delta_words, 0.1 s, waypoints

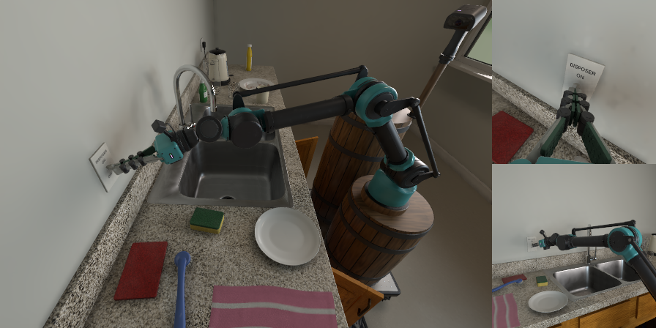R -317 394 441, -89 26 -38, -39 0 92, 0. Camera 1519, 3 64 77, 100 -4 0

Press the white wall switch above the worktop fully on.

R right 53 up 3 tipaway 0 open 40
